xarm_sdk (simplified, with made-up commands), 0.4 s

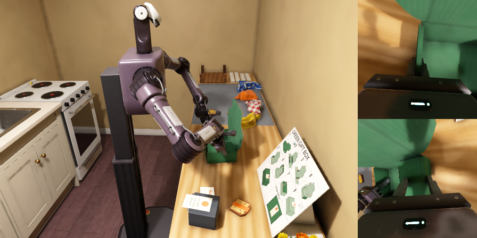R 436 -24 87, 38 44 -82, 2 -89 -46, 52. L 429 208 21, 46 1 -89, 2 -100 0, 9. Base. Camera 215 -1198 870, -1 89 -45, 100 -1 -4
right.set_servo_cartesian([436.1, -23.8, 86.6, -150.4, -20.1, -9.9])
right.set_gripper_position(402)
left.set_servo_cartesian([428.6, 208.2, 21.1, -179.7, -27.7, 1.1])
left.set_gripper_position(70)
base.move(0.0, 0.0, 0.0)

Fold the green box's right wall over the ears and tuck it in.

right.set_servo_cartesian([435.4, -24.1, 82.2, -154.9, -21.4, -8.7])
right.set_gripper_position(340)
left.set_servo_cartesian([429.3, 208.5, 19.4, -179.7, -28.0, 1.0])
left.set_gripper_position(0)
